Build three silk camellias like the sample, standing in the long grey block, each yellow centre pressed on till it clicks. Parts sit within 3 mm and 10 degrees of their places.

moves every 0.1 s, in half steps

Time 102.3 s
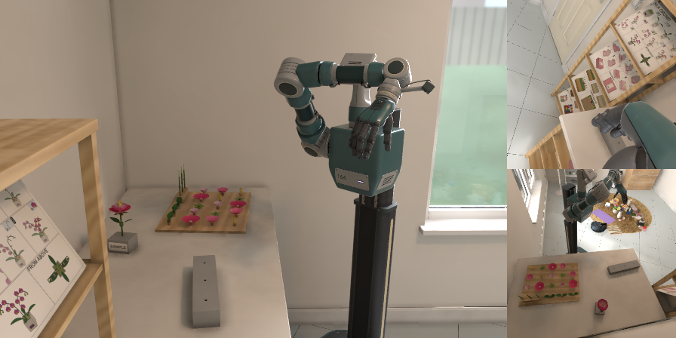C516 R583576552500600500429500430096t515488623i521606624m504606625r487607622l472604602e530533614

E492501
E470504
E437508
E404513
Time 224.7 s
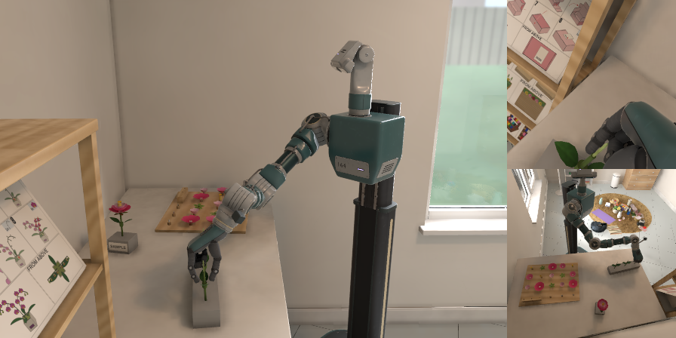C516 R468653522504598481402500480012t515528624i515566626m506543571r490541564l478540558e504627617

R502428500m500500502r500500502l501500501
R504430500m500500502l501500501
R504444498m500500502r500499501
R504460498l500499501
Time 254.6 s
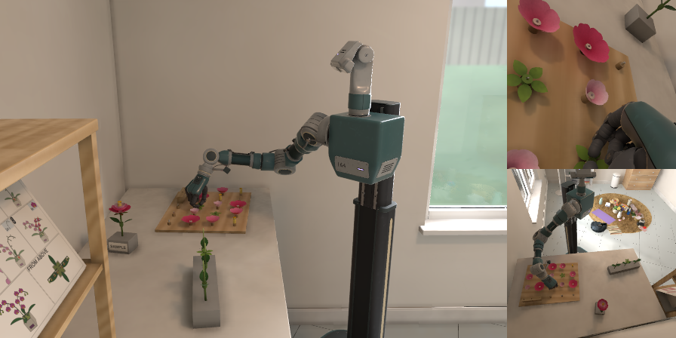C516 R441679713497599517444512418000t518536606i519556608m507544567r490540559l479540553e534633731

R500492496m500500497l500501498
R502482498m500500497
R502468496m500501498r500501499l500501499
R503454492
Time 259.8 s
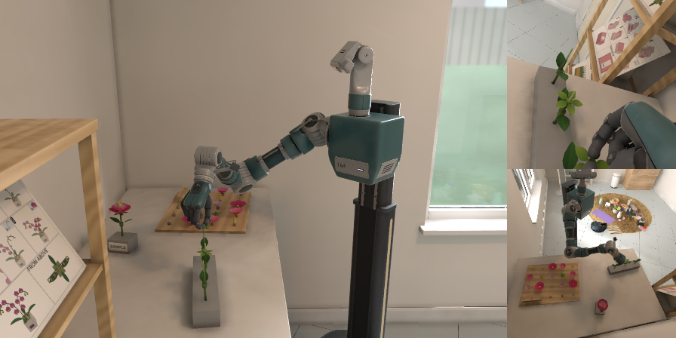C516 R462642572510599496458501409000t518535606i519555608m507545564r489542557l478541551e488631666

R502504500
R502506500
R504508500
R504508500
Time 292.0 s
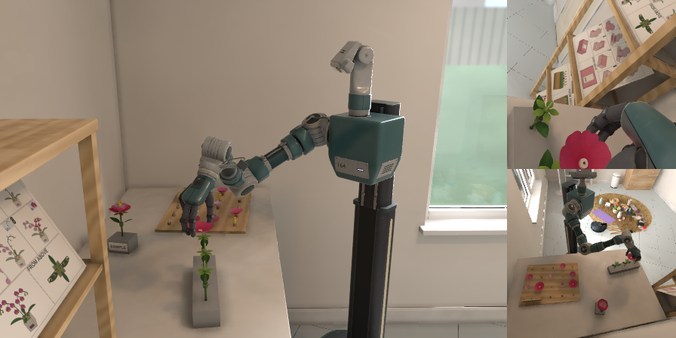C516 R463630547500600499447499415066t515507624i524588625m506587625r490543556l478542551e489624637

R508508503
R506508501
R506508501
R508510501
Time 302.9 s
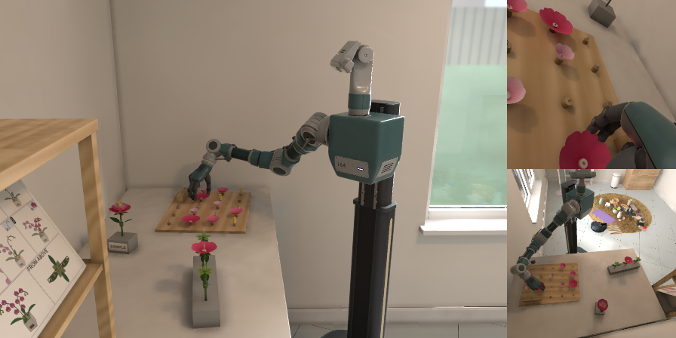C516 R441674736500600500434500425066t515506624i524588625m506587625r490540562l479539556e531633730

Rm500495500r500500497l500500498
Rr500500497l500500498
hold
R502492498r500501497l500501498e496488502
R502480498e496476502
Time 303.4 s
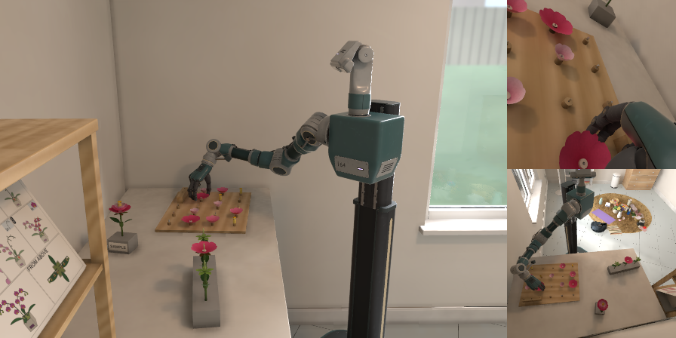C516 R441674736500600500434500425066t515506624i524588625m506587625r490540558l479540553e531632730

R502466498e496464502
R502456498e494458501
R502450498r499501499l500501499e494456501
R502454498e494456499
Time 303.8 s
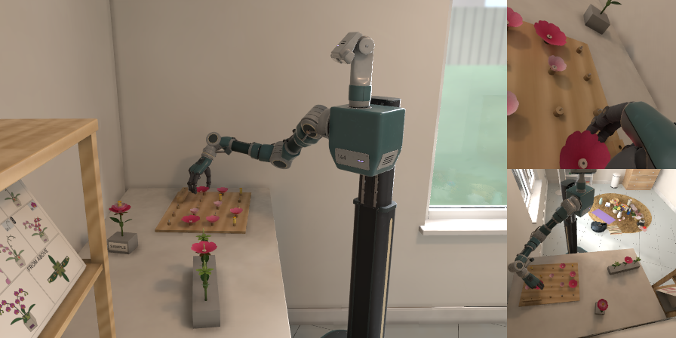C516 R442665736500600500434500425066t515506624i524588625m506587625r490541557l479540552e531624730

R502456498e494456499
R500458498t500510500r500502499e494456499
R500460498e494458499
R502460498e494460497
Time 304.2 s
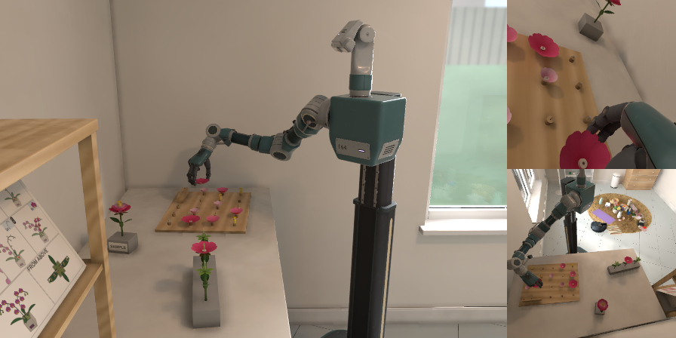C516 R441656736500600500434500425066t515506624i524588625m506587625r490543556l478541551e531615731

R502460498e494458497
R502458498e494456499
R502460498e494458499
R502460498e494458499
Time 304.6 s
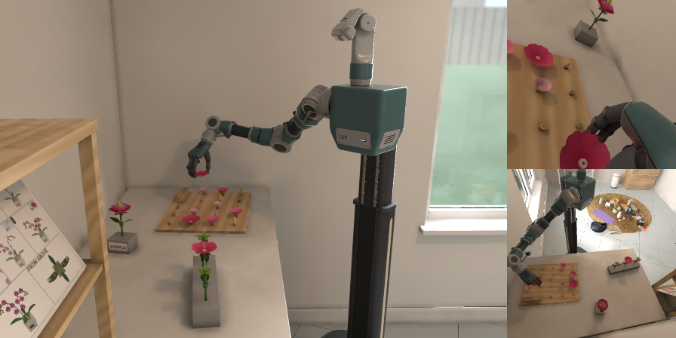C516 R442647736500600500434500425066t515506624i524588625m506587625r490543556l478541551e531606730

R502458496e494458499
R502460496e492458497
R502464498e492458497
R500472498e492460497
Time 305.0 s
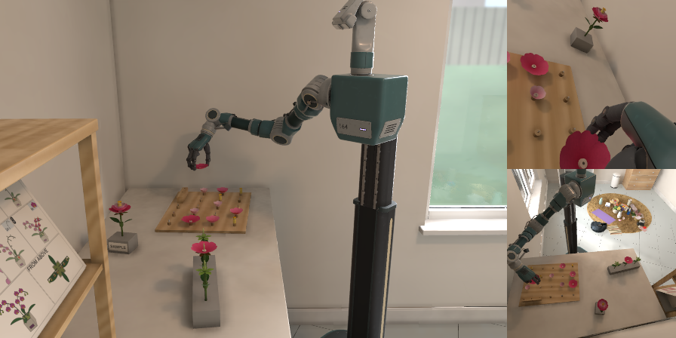C516 R442639736500600500434500425066t515506624i524588625m506587625r490543556l478541551e531598730

R500484498e492474497
R502494498
hold
hold
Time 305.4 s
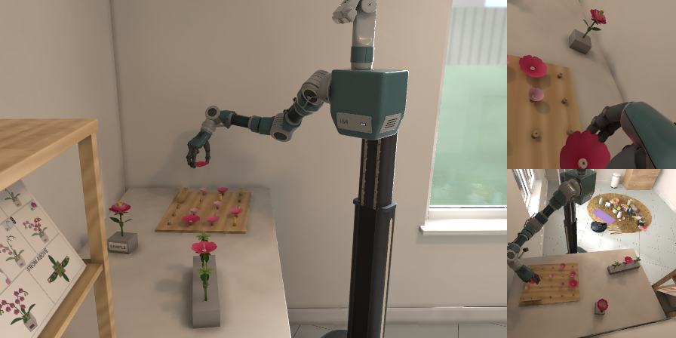C516 R442637736500600500434500425066t515506624i524588625m506587625r490543556l478541551e531595730

hold
R504496476
R506496452
R511494425500498500500
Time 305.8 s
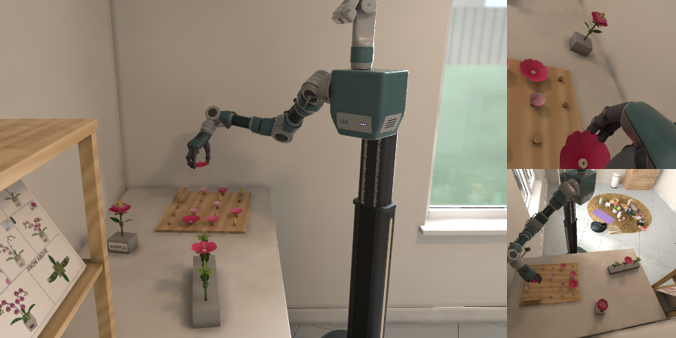C516 R442637732500600501434500425066t515506624i524588625m506587625r490543556l478541551e533597729

R513492405
R514494393498498500500
R514494391498498500500
R514492391500496500500
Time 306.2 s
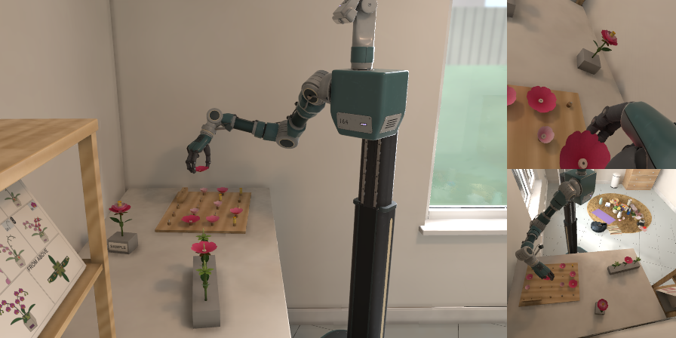C516 R444635710500600500435500424066t515506624i524588625m506587625r490543556l478541551e537602726

R514492389
R514492389498496500500
R516494391498496500500
R514494391498496500500
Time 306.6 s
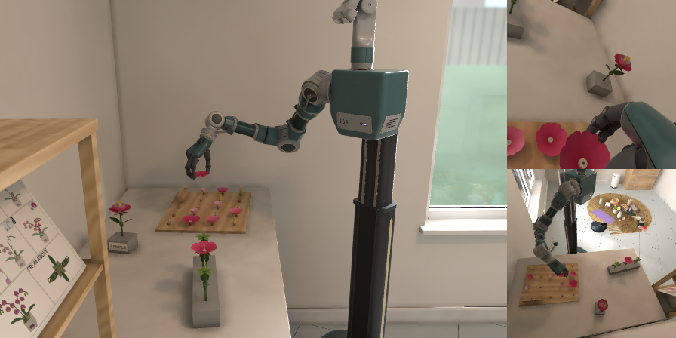C516 R447634686500600500438500422066t515506624i524588625m506587625r490543556l478541551e537606722

R514494391
R514492391500496500500
R514492391500496500500
R514492391498496500500
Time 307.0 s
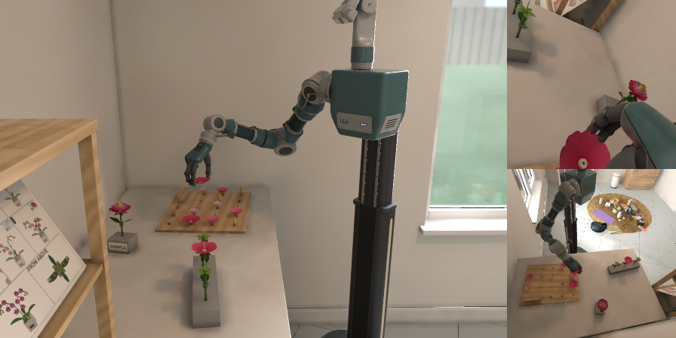C516 R449633662500600501440500420066t515506624i524588625m506587625r490543556l478541551e531608717

R516492391498496500500
R516492391500496502500
R514492393500496502500e460514450
R514492393498496500500e461516442
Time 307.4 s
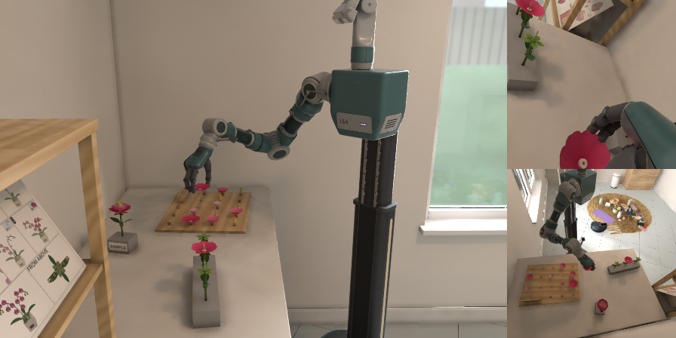C516 R452631638499600501442500418066t515506624i524588625m506587625r490543556l478541551e522610708

R514494393498496500500e462514436
R514494393e462514432
R516492393500496500500e464512427
R516492393
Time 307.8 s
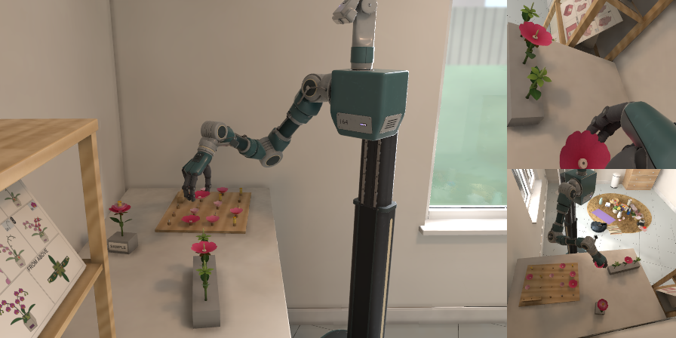C516 R454630614500600501445500417066t515506624i524588625m506587625r490543556l478541551e514613693

R514492391498498500500
R514492391498498502500
R514492393498498502500t499510500l500501500
R515492397498498500500
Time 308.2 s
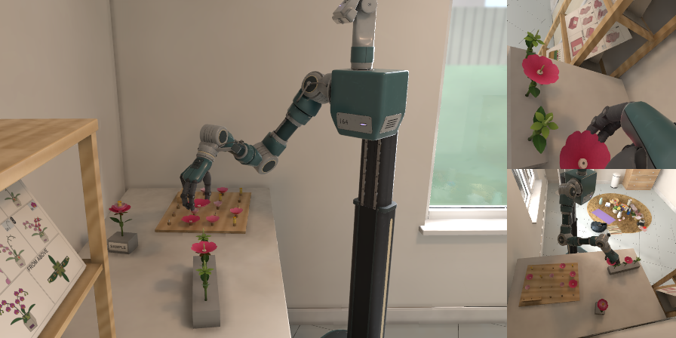C516 R457629590500600500446500416066t515506624i524588625m506587625r490543556l478541551e508614674

R513492405500498500500
R511494427
R508496451
R506498476498500502500
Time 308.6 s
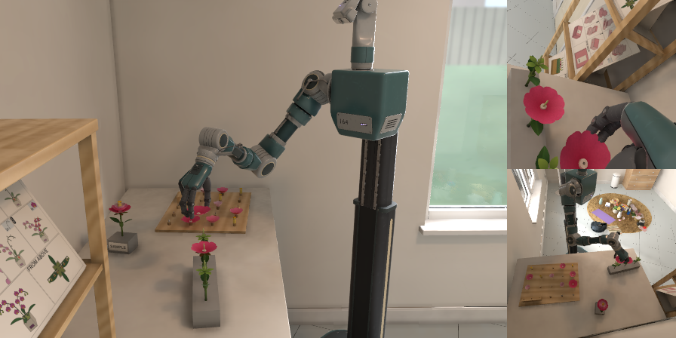C516 R459628573500600501447501415066t514506624i524588625m506587625r490543556l478542551e506613660

hold
R504498500
hold
hold
hold
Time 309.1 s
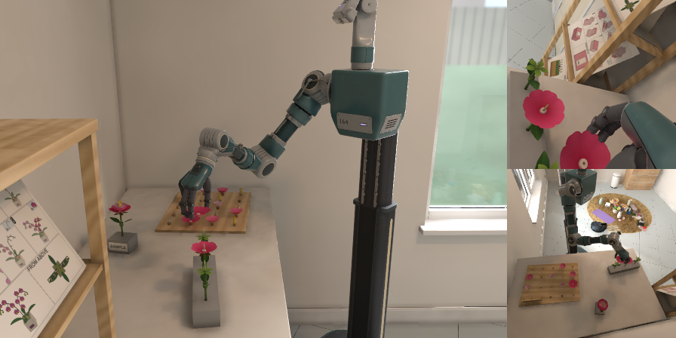C516 R459628572500600500447500415066t514506624i524588625m506587625r490543556l478542551e506613660

R504498500t501510500
R506498501
hold
hold
hold
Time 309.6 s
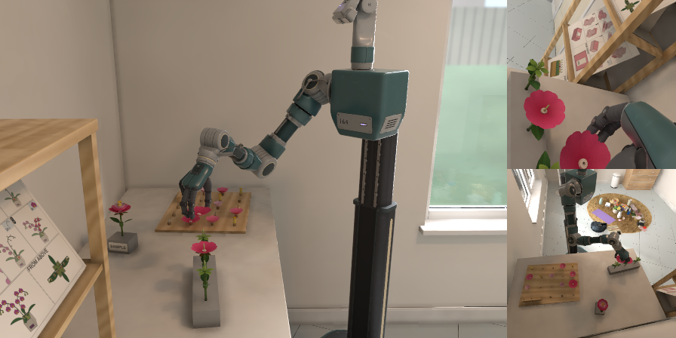C516 R459628572500600500447500415066t514506624i524588625m506587625r490543556l478542551e506613660

R504502500
R506506503
R506510503
R506510501
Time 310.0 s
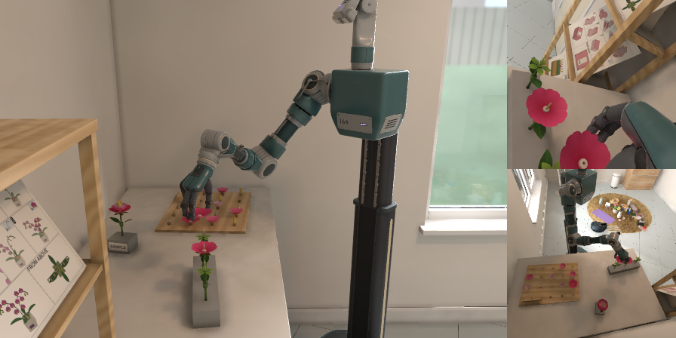C516 R459629573500600500447500415066t514506624i524588625m506587625r490543556l478542551e507614660

R506510501
R506510501t502510500
R506510503
R506510503
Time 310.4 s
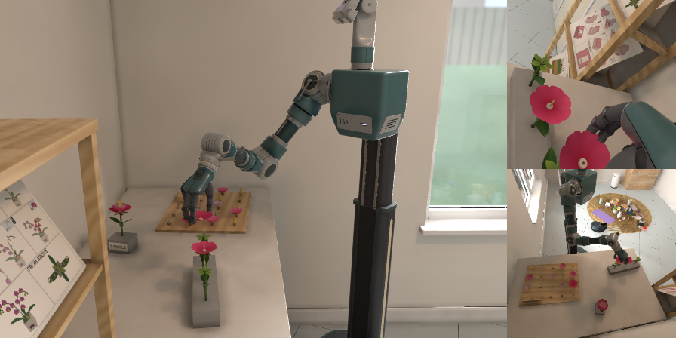C516 R460632573500600500447500415066t516506624i524588625m506587625r490543556l478542551e508615661

R506508501
R506510501
R506510501
R508510501
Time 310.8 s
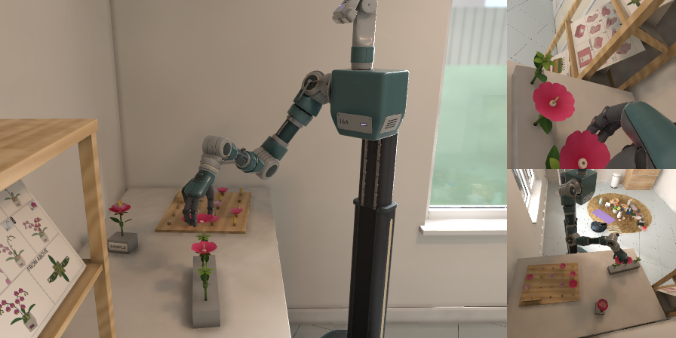C516 R461634573500600500447500415066t516506624i524588625m506587625r490543556l478542551e509615662

R508510501
R506510501
R506510503
R506510503t499510500
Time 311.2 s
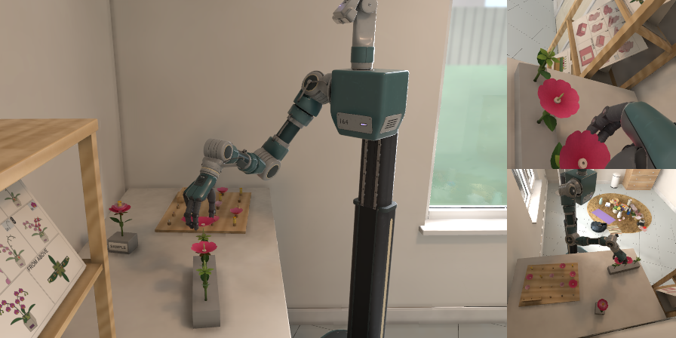C516 R462637573500600500447500415066t516506624i524588625m506587625r490543556l478542551e510616663

R506508501
R504506500
R504506500
R502506500
